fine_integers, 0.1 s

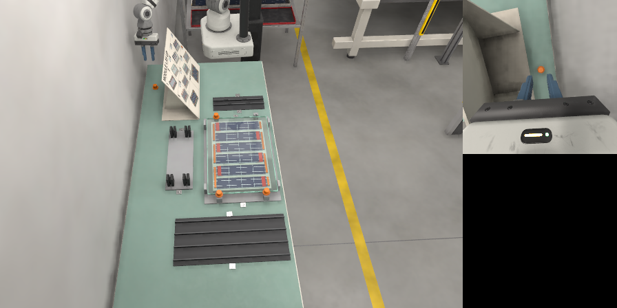R 453 458 192, 3 28 -96, 99 -13 0, 29. Base. Camera 202 1984 1322, -7 -61 -79, -99 11 0
45275,45756,19206,-22092,-19290,-3148,2883,0,0,0

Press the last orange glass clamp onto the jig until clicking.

45270,45659,14780,-22123,-19235,-3227,2883,1,2,1
